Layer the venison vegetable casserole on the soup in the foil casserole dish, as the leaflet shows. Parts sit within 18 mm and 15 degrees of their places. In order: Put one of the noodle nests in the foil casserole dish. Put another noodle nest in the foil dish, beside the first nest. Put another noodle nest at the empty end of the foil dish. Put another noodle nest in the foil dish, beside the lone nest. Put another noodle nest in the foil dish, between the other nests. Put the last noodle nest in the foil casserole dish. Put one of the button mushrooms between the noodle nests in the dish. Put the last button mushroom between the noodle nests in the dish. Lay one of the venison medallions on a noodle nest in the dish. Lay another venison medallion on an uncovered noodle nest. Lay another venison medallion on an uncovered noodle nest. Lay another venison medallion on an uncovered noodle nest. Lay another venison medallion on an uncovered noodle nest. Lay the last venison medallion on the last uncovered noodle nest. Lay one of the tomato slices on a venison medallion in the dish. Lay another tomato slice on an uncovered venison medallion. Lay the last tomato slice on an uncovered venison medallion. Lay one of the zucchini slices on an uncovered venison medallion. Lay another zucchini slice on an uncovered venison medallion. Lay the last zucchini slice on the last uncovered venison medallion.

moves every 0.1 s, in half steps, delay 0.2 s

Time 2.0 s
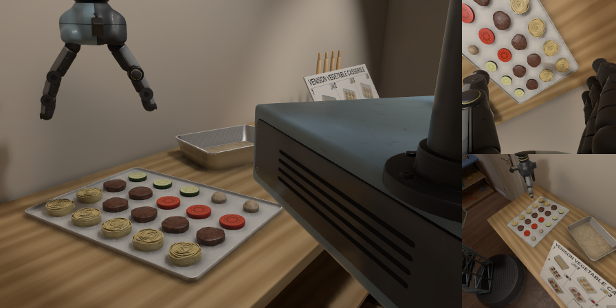C518 R438540446500600500405500469153t500408676i530590678m500590678r470590678e523400412

hold
B500500495
B500500482
R502500502 B500500465
R504500504 B500500449
R504500504 B500500439
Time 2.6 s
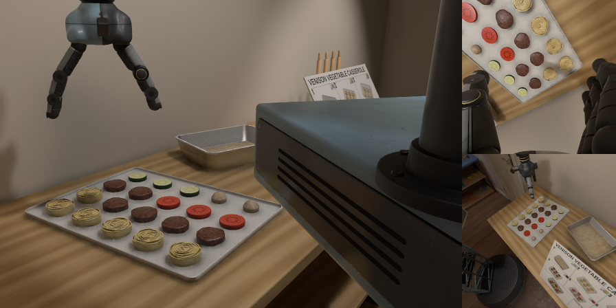C518 R440540448500600500404500471153t500408676i530590678m500590678r470590678e525400413

B500500435
B500500438
B500500447
B500500460
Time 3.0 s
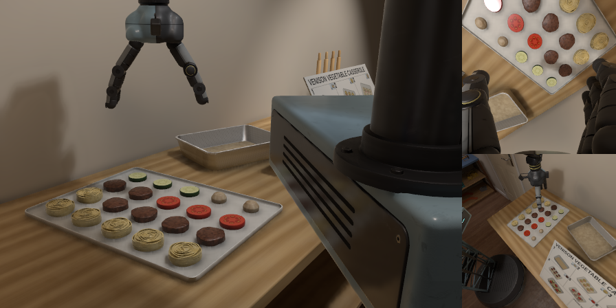C518 R465540471500600500401500489153t500408676i530590678m500590678r470590678e539400419

B500500478
R497500496 B504500492
B513500500
R498500500 B521500501
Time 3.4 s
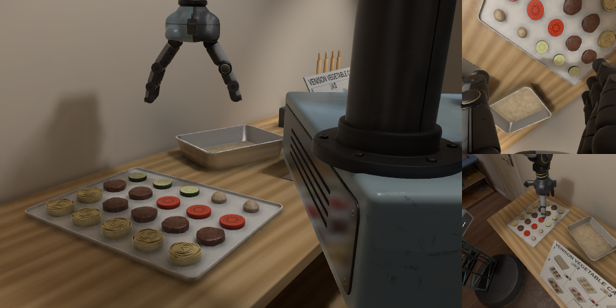C518 R479540481500600500400500499153t500408676i530590678m500590678r470590678e550400423

B519500501
hold
hold
hold
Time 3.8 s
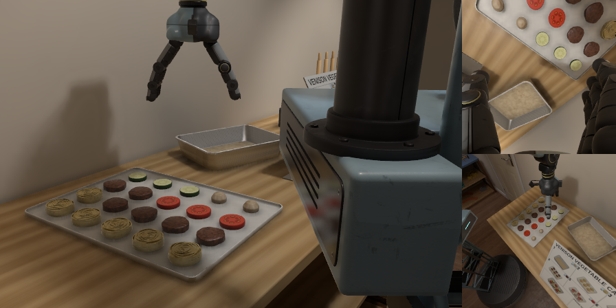C518 R479540488500600499400500499153t500408676i530590678m500590678r470590678e550400429

hold
hold
hold
R500498498
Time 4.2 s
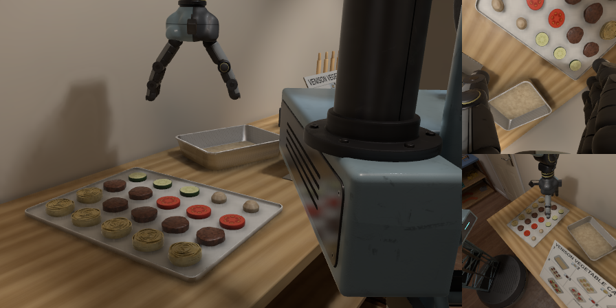C518 R479540487500600500400500498153t500408676i530590678m500590678r470590678e550400429

hold
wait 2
Ri500502499r500502499
Ri500510495r500510495
Ri500520490r500520490
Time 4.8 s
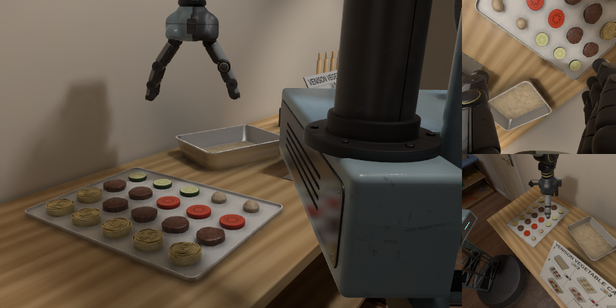C518 R478540487500600500400500498153t500408676i530590678m500590678r470590678e550400429

Ri500523487r500523487
Ri500523484r500523484
Ri500515488r500515488
Ri500510492r500510492
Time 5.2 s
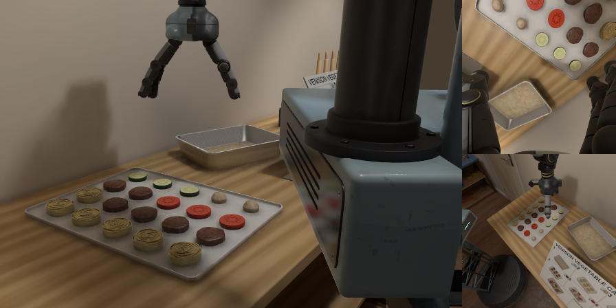C518 R478540487500600500400500498153t500407676i530609669m500590678r470609669e550400429

hold
hold
R492506492t500503500m500497500
R482514484t500507500m500494500
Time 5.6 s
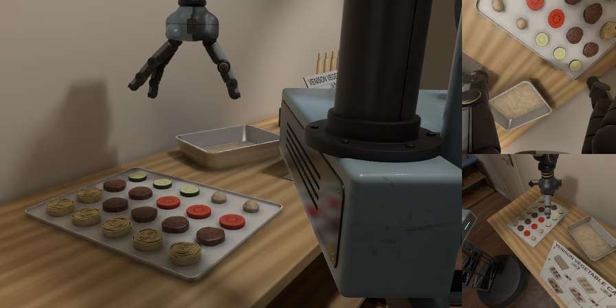C518 R478540487500600500400500498153t500407676i530625656m500590678r470625656e550400429

R477520479t500509500m500491500
R474520477t500510500m500490500
R473522473500502502500t500510499m500490499
R468526468t500508499m500490499
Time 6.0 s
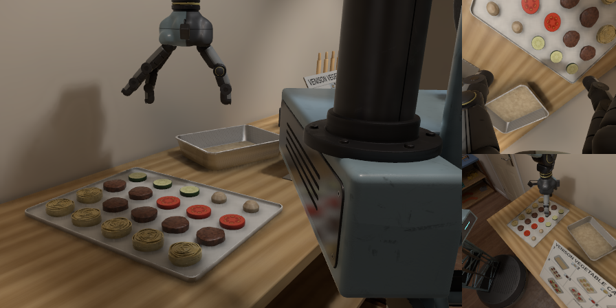C518 R475543484500600500400500499143t500416676i530625656m500582679r470625656e547401430

R464530467t500507500m500490500
R464530467t500506500m500490500
R464530469t500507500m500489500
R464528467500502502500t500508500m500489500
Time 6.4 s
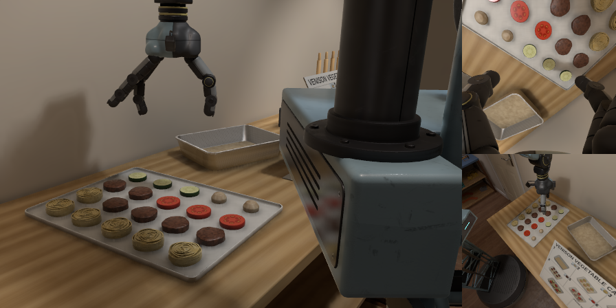C518 R468548478500600500400500499120t500425676i530625656m500569678r470625656e542403430

R464528467t500508499m500489500
R464528467t500508499m500489500
R466528467t500508500m500489500
R466530467500502502500t500509500m500495500
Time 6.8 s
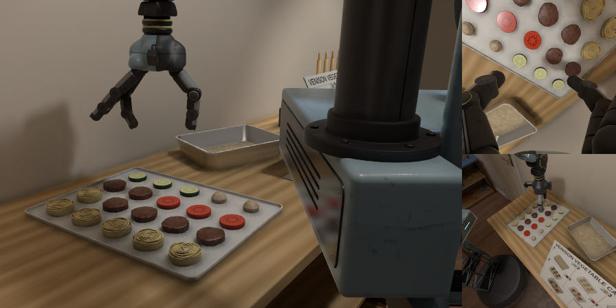C518 R461554471499600500400499501098t500434676i530625657m500555678r470625656e536405430

R464528467t500509500m500495500
R464528467t500510500
R464528467t500509500
R464530467t500505500
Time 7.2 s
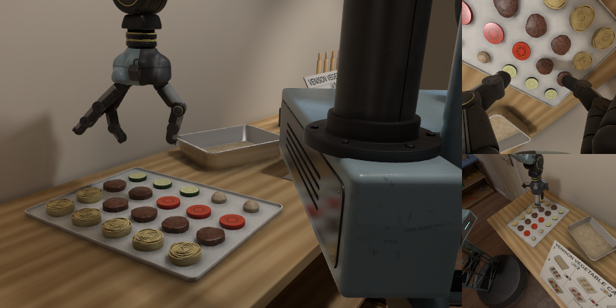C518 R453560465498600500400498501080t500444676i530625657m500547678r470625657e529408430

R464528469500502502500t500505500
R466528467t500502500i500499501m500496500r500499501
R466528467t500507499i500495504m500488498r500495504
R464530467t500502500i500499500m500501500r500499500
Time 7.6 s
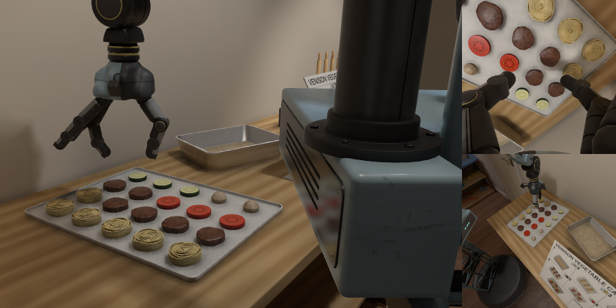C518 R446566458498600500400498502071t500451676i530625657m500545678r470625657e521411429

R464528467500502502500i500501499m500504500r500501499
R466530467m500506501
R466528467
R464528469
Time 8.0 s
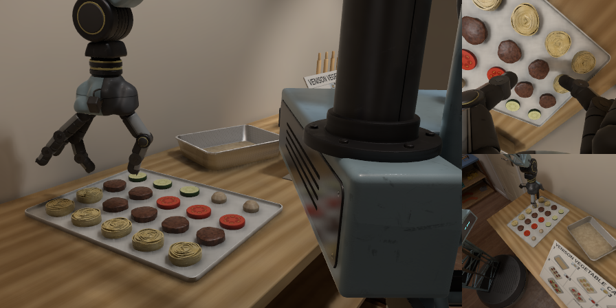C518 R439572451497600500400497503067t500453676i530624657m500543678r470624657e514415427

R469524470
R474522475500502502500
R477518479
R480516482
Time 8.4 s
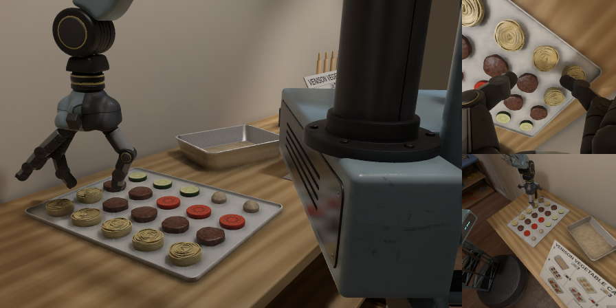C518 R432578445497600500400497503068t500453676i530625657m500544678r470625657e506419425

R487510489
R497504495
hold
hold
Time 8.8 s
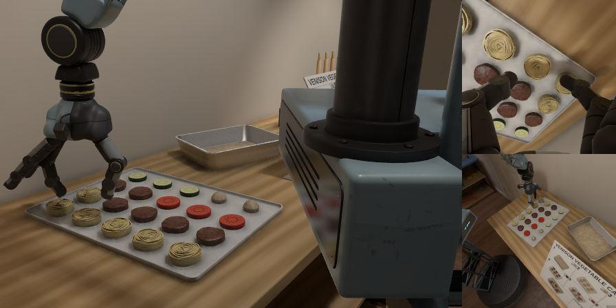C518 R428581442497600500400497504068t500453676i530625657m500544678r470625657e502422424

R502524502
R504548501
R502560502
R500550500
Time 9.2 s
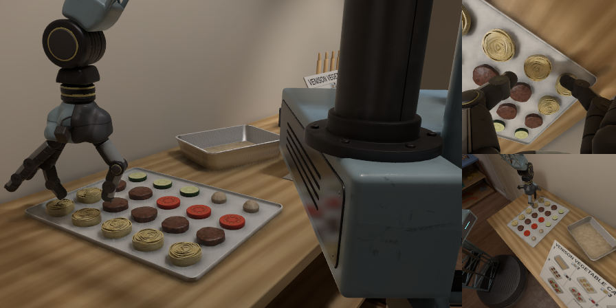C518 R429584442497600500400497504068t500453676i530625657m500544678r470625657e501423424

R502534502
R502520502
hold
R500504498
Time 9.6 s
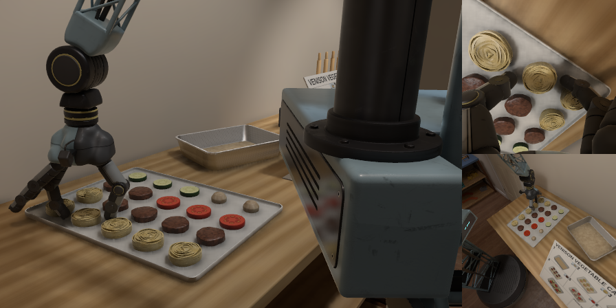C518 R429593442497600500400497504068t500453676i530625657m500544678r470625657e497429426

hold
hold
R500502500t500503500m500497500
R500500500i500498502m500495500r500498502
Ri500494505r500494505
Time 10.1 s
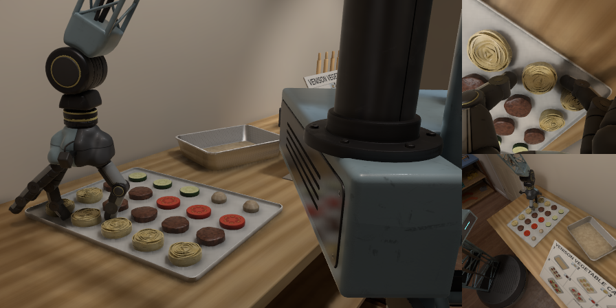C518 R429593442497600500400497504068t500453676i530625657m500544678r470625657e497430426

Rt500504500i500493506m500496500r500493506
Rt500504500i500493506r500493506
Rt500504500i500493505m500497500r500493505
Rt500504500i500496503m500497500r500496503
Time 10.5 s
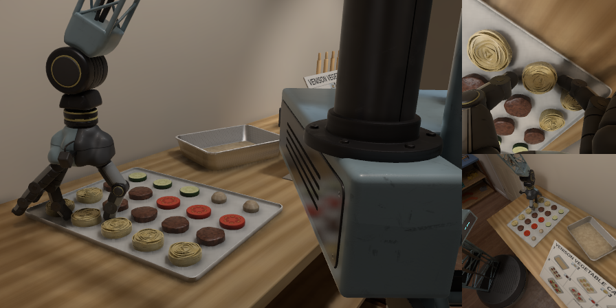C518 R429593442497600500400497504061t500455676i530619662m500539678r470619662e497430426

Rt500504499m500497499
R500500500t500504499i500498501m500497499r500498501
Rt500504500
Rm500498500
Rm500497500
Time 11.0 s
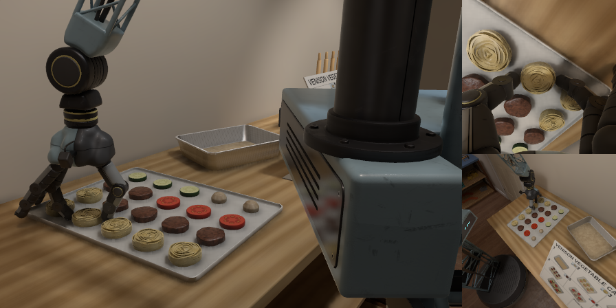C518 R429593442497600500400497504055t500458675i530614665m500536678r470614665e497430426

Rt500503500
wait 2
R500496500m500496500
R502486502500498500500m500496499
R509466514500494500500
R519448531500488500500
R538448559500480500500
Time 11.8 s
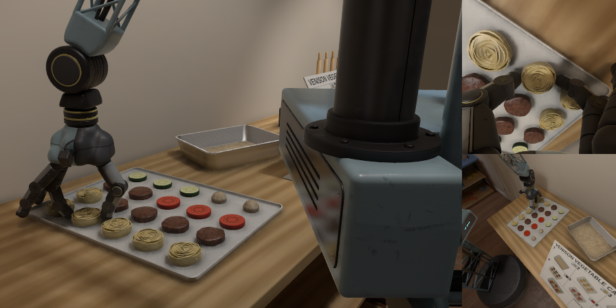C518 R429592442497600500400497504053t500460676i530612667m500536678r470612667e497429426

R553460582500474498500
R563474599500472498500
R564484600500472498500
R564488601500474498500
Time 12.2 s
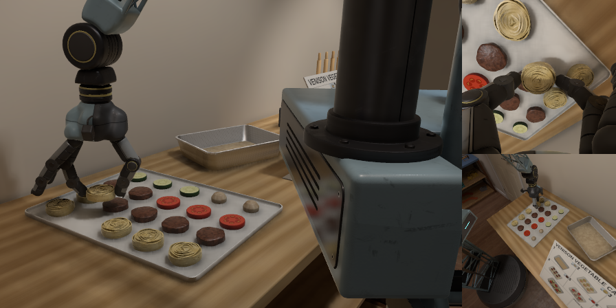C518 R436583453497600500400497491053t500460676i530612667m500536678r470612667e508424431

R564490601500474498500
R564490602500472500500
R565490600500472500500e573524551
R564490601500472500500e570526548
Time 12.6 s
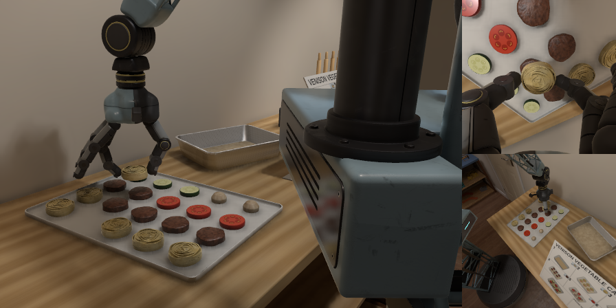C518 R448580473498600500404498471053t500460676i530612667m500536678r470612667e523426443

R564492601502474498500e565526541
R563490599502474498500
R563490599502472498500
R564490601502472500500
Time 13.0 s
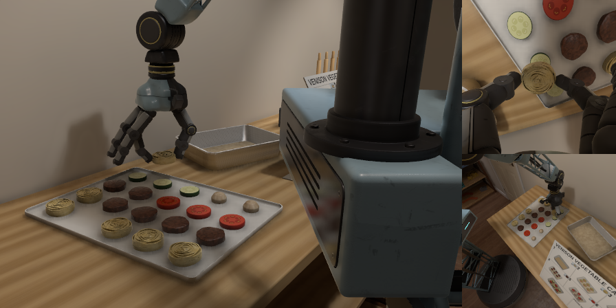C518 R461578494499600499412498453053t500460676i530612667m500536678r470612667e537431452

R564492601502472500500
R564490601502474500500
R564490601502474500500
R563490599502474500500
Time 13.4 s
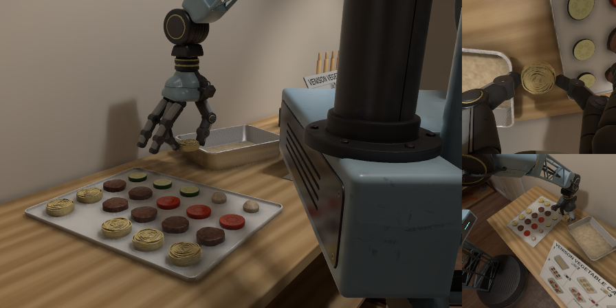C518 R474576514499600499423499436053t500460676i530612667m500536678r470612667e549437459

R563492599502472498500
R561490599502472498500
R562490601502472500500
R564492601502474500500
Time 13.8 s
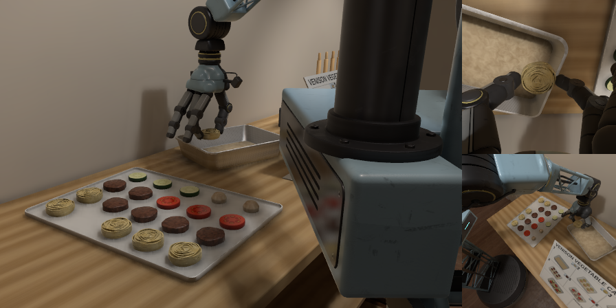C518 R485574532500600500435500424053t500460676i530612667m500536678r470612667e558446465

R566492600504474499500
R561494599504472499500
R560500595504472499500
R551518581502478500500
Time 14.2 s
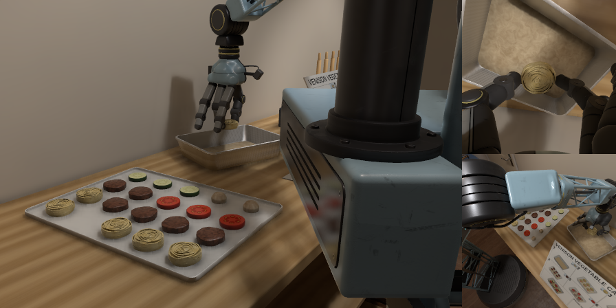C518 R500572556500600500454500411053t500460676i530612667m500536678r470612667e562457469

R538532559502482500500
R517528531
hold
hold
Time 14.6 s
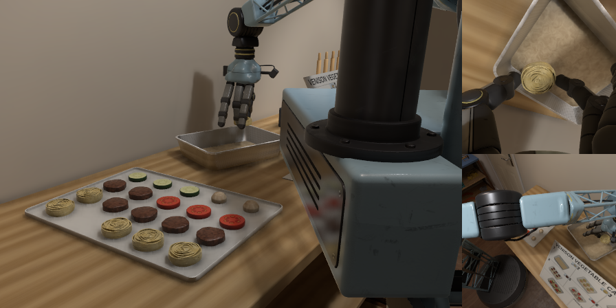C518 R510575572500600500470500405053t500460676i530612667m500536678r470612667e561473473

hold
R500500500502500500500
hold
R495512497
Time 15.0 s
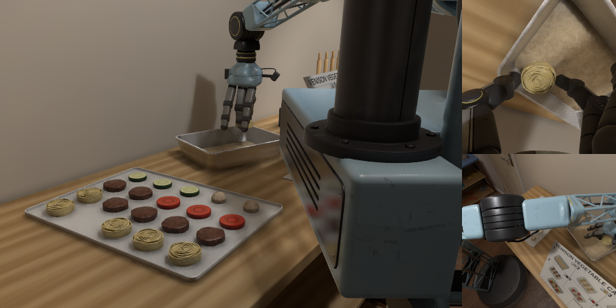C518 R511576573500600501471501404053t500460676i530612667m500536678r470612667e561475473

R487538495500498500500
R485560495
R491564498
R500552500
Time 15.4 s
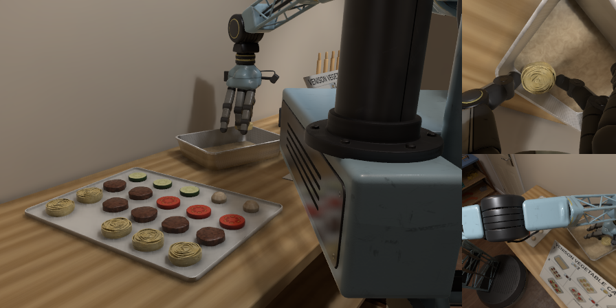C518 R510580573500600502471502404053t500460676i530612667m500536678r470612667e560476473

R502534500
R500518498
hold
R500500500
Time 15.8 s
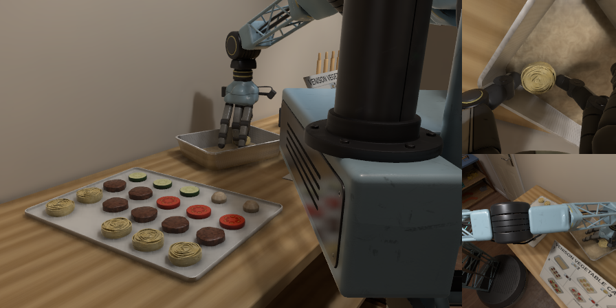C518 R509590573500600502472502404053t500460676i530612667m500536678r470612667e558483474

hold
hold
R500500500t500502500m500498500
R500502500t500499500m500499500e505510503
Rm500501500e502506502
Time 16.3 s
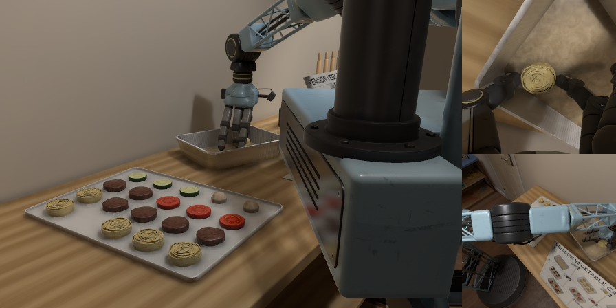C518 R509591573500600502472502404053t500460676i530612667m500536678r470612667e558484474

R502500500t500499500
R502494500t500499500m500501500
R502486498t500498500m500502500
R502464500t500498500
